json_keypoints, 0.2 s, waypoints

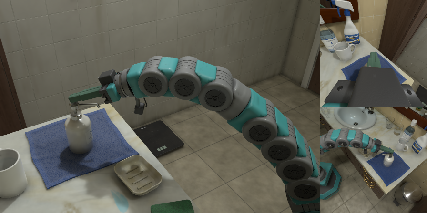R 785 42 973, 93 6 -37, 6 -100 0, 0. Camera 399 689 1457, 19 -79 -58, -97 -24 0
{"arm": {"points": [673.8, 35.0, 1017.9, 784.3, 51.7, 973.0, 785.4, 31.7, 973.0]}}

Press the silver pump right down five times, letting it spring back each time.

{"arm": {"points": [673.1, 35.5, 1010.8, 783.5, 52.2, 965.7, 784.7, 32.1, 965.7]}}
